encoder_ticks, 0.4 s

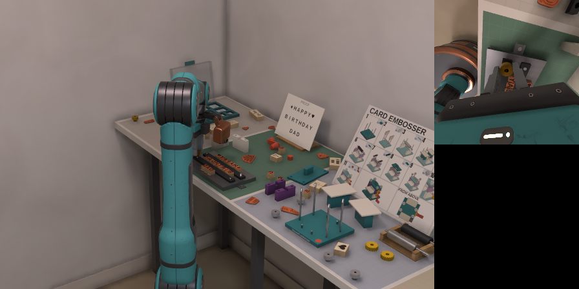R joints -30 -3 115 0 68 116, 529 268 851, 0 0 -100, 100 7 0, 27. Camera -1311 -1061 1904, 75 51 -41, 56 -83 0
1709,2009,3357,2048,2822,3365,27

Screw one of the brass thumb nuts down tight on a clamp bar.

1708,2011,3356,2046,2824,3943,0
